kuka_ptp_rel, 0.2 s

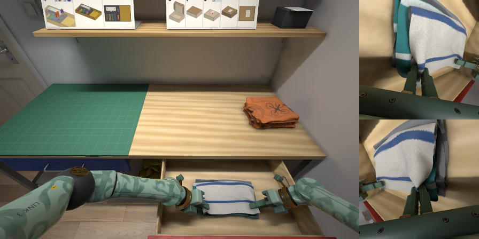R joints 23 51 -50 69 128 -66 0, 369 -309 672, 1 67 -75, -1 -75 -67, 6. L joints 59 7 -113 68 94 -18 57, 367 -104 673, -2 -67 -74, 0 -74 67, 11. Torso joints 329. Base. Head 0 43. Camera 152 0 1371, 73 0 -68, 0 -100 0

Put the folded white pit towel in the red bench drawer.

R: GRIP(5.6)
L: PTP_REL {A1 -0.03, A2 -0.09, A3 -0.07, A4 -0.06, A5 -0.08, A6 0.07, A7 0.09}
L: GRIP(8.2)
